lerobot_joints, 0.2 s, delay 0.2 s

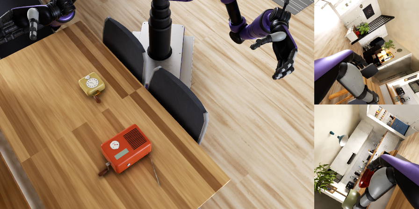R joints 27 42 -1 143 -22 -83 138, 741 -599 383, 99 2 14, 2 -100 1, 168, tips 26 -18 216, 37 182 218, 7 183 219, -22 184 213, -49 181 180. L joints 9 22 47 138 64 -64 84, 654 578 279, 72 -70 5, -70 -70 15, 142, tips 27 2 218, 37 -166 220, 7 -167 219, -22 -167 213, -48 -168 186. Torso joints 247. Camera 1614 157 1330, -52 -6 -85, -11 99 0
{"right_j1.pos": 26.6, "right_j2.pos": 41.9, "right_j3.pos": -0.6, "right_j4.pos": 142.6, "right_j5.pos": -22.1, "right_j6.pos": -83.3, "right_j7.pos": 138.2, "right_grip.pos": 100, "right_thumb_x.pos": 26.1, "right_thumb_y.pos": -18.5, "right_thumb_z.pos": 216.2, "right_index_x.pos": 36.9, "right_index_y.pos": 182.3, "right_index_z.pos": 218.3, "right_middle_x.pos": 6.9, "right_middle_y.pos": 183.1, "right_middle_z.pos": 219.3, "right_ring_x.pos": -21.9, "right_ring_y.pos": 183.8, "right_ring_z.pos": 212.8, "right_little_x.pos": -49.1, "right_little_y.pos": 180.7, "right_little_z.pos": 180.0, "left_j1.pos": 8.6, "left_j2.pos": 22.3, "left_j3.pos": 46.8, "left_j4.pos": 137.7, "left_j5.pos": 63.6, "left_j6.pos": -64.5, "left_j7.pos": 83.5, "left_grip.pos": 85, "left_thumb_x.pos": 26.6, "left_thumb_y.pos": 1.9, "left_thumb_z.pos": 217.8, "left_index_x.pos": 36.7, "left_index_y.pos": -165.7, "left_index_z.pos": 219.6, "left_middle_x.pos": 7.1, "left_middle_y.pos": -166.9, "left_middle_z.pos": 219.2, "left_ring_x.pos": -21.8, "left_ring_y.pos": -167.1, "left_ring_z.pos": 212.7, "left_little_x.pos": -48.0, "left_little_y.pos": -167.9, "left_little_z.pos": 186.0, "t1.pos": 247.0}

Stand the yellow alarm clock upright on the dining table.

{"right_j1.pos": 26.6, "right_j2.pos": 41.9, "right_j3.pos": -0.6, "right_j4.pos": 142.6, "right_j5.pos": -22.2, "right_j6.pos": -83.3, "right_j7.pos": 138.2, "right_grip.pos": 100, "right_thumb_x.pos": 26.1, "right_thumb_y.pos": -18.5, "right_thumb_z.pos": 216.2, "right_index_x.pos": 36.9, "right_index_y.pos": 182.3, "right_index_z.pos": 218.3, "right_middle_x.pos": 6.9, "right_middle_y.pos": 183.1, "right_middle_z.pos": 219.3, "right_ring_x.pos": -21.9, "right_ring_y.pos": 183.8, "right_ring_z.pos": 212.8, "right_little_x.pos": -49.1, "right_little_y.pos": 180.7, "right_little_z.pos": 180.1, "left_j1.pos": 12.1, "left_j2.pos": 27.5, "left_j3.pos": 38.4, "left_j4.pos": 137.2, "left_j5.pos": 69.7, "left_j6.pos": -65.1, "left_j7.pos": 76.4, "left_grip.pos": 85, "left_thumb_x.pos": 26.6, "left_thumb_y.pos": 2.4, "left_thumb_z.pos": 217.6, "left_index_x.pos": 36.7, "left_index_y.pos": -166.2, "left_index_z.pos": 219.4, "left_middle_x.pos": 7.1, "left_middle_y.pos": -166.5, "left_middle_z.pos": 219.2, "left_ring_x.pos": -21.8, "left_ring_y.pos": -166.6, "left_ring_z.pos": 212.7, "left_little_x.pos": -48.1, "left_little_y.pos": -168.0, "left_little_z.pos": 186.0, "t1.pos": 247.0}
